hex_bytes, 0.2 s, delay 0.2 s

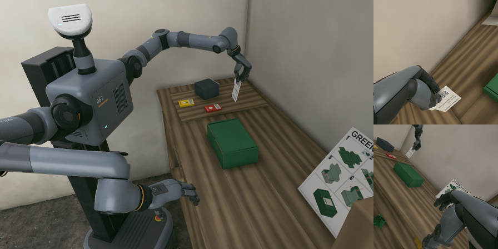R -68 600 464, 23 96 14, 82 -27 50, 78, tips 17 -1 123, 28 94 125, 6 94 125, -17 94 121. L 230 564 1174, -20 98 0, -98 -20 -5, 0, tips 17 -40 123, 24 -53 124, 6 -51 125, -13 -47 121. Base. Camera 1613, -4 57 82, 100 6 0

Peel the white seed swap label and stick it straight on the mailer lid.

8028077FF8008008002FC8008008008008008008008008008008008007F8806801800800800FFF800800800800800800800800800800800800803800808
